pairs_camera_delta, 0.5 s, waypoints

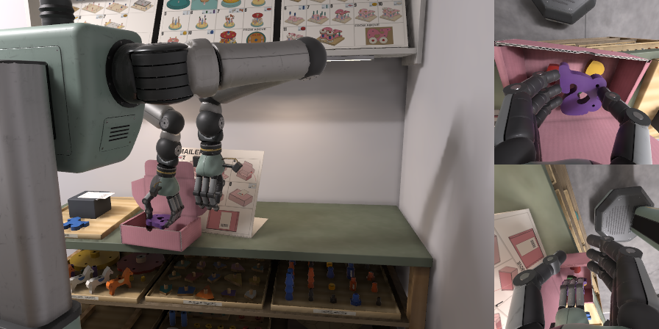R -99 107 1156, 1 96 28, -39 26 -88, 30, tips 0 -25 145, 23 23 147, 0 23 147, -23 23 147. L -274 171 1271, -16 95 27, -95 -22 22, 53, tips 0 41 145, 23 -32 147, 0 -30 146, -23 -29 146. Base. Camera 508, -2 -98 -21

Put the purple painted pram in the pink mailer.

R: position x=-3 y=-2 z=+1 rotation rx=+0.0 ry=+0.0 rz=-0.1 grip=+1 thumb thumb_x=+0 thumb_y=+0 thumb_z=+1 index index_x=+0 index_y=+0 index_z=+0 middle middle_x=+0 middle_y=+0 middle_z=+0 ring ring_x=+0 ring_y=+0 ring_z=+0 | L: position x=-2 y=+37 z=+10 rotation rx=+0.3 ry=+0.2 rz=-0.8 grip=-15 thumb thumb_x=+0 thumb_y=-10 thumb_z=-1 index index_x=+0 index_y=+6 index_z=-1 middle middle_x=+0 middle_y=+4 middle_z=-1 ring ring_x=+0 ring_y=+3 ring_z=+0 | base forward=+0 left=+0 turn_left=+0.0
